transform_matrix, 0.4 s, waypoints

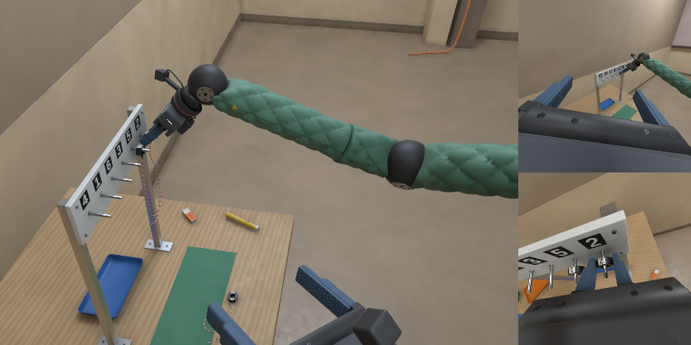R 1096 -398 428, 71 15 -69, 7 -99 -14, 29. L 682 144 669, 80 -60 -7, -60 -76 -26, 110. Camera 617 432 1077, 19 -75 -63, -97 -25 0
right matrix: 0.701 0.073 0.709 1.096 -0.046 -0.988 0.148 -0.398 0.711 -0.136 -0.689 0.428; gripper: 0.029
left matrix: -0.102 -0.597 0.796 0.682 -0.249 -0.759 -0.601 0.144 0.963 -0.259 -0.071 0.669; gripper: 0.110

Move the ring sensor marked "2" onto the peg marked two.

right matrix: 0.701 0.073 0.710 1.097 -0.047 -0.988 0.148 -0.398 0.712 -0.137 -0.689 0.429; gripper: 0.044
left matrix: -0.102 -0.597 0.796 0.682 -0.249 -0.759 -0.601 0.144 0.963 -0.260 -0.071 0.669
